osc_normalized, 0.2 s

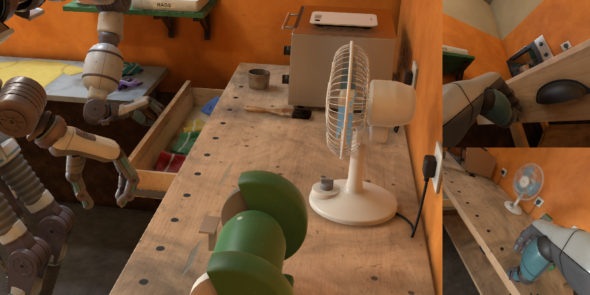R 532 -567 1004, 8 4 -100, 90 42 9, 43, tips 21 26 153, 30 90 155, 6 90 155. L 352 487 721, 74 20 -64, -53 -42 -74, 0, tips 20 -49 153, 30 -63 154, 6 -63 154. Base. Camera 956 -1598 1614, -16 89 -42, 98 18 1

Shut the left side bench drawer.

[0.000, 0.000, 0.000, 0.000, 0.000, 0.000, 0.27, 0.000, 0.000, 0.000, 0.000, 0.000, 0.000, 0.000, 0.000, 0.000, 0.080, 0.000, -0.001, 0.003, -0.035, 0.000, 1.00, 0.000, 0.000, 0.000, 0.000, 0.000, 0.000, 0.000, 0.000, 0.000, 0.000, 0.000, 0.000]
